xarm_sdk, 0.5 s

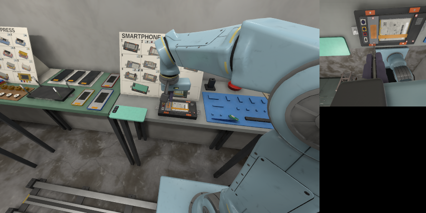R 383 214 99, 1 0 -100, 17 -99 0, 7. Base. Head 8 46. Camera 19 196 427, 69 10 -72, 14 -99 0
arm.set_servo_cartesian([383.2, 214.3, 98.8, 179.8, -0.3, 9.7])
arm.set_gripper_position(82)
base.move(0.0, 0.0, 0.0)
head.move(8.1, 46.0)

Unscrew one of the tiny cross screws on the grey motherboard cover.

arm.set_servo_cartesian([380.5, 212.3, 93.8, 179.6, -0.1, 66.5])
arm.set_gripper_position(0)
base.move(0.0, -0.1, 0.0)
